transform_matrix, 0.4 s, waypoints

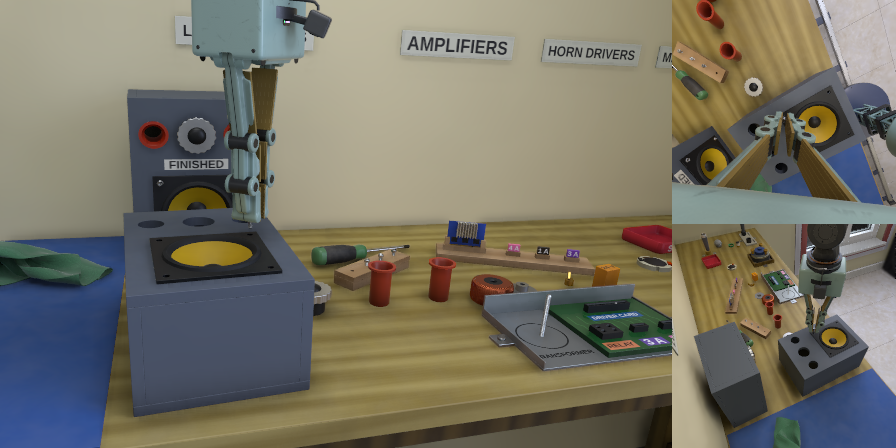R 498 -425 178, 0 0 -100, -83 56 0, 7. Camera -162 -335 369, 91 -27 -31, -27 -96 5
matrix: -0.561 -0.827 0.001 0.498 -0.827 0.561 0.000 -0.425 0.000 -0.001 -1.000 0.178; gripper: 0.007

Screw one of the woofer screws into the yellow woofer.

matrix: -0.562 -0.827 0.001 0.497 -0.827 0.562 0.000 -0.425 0.000 -0.001 -1.000 0.167; gripper: 0.005
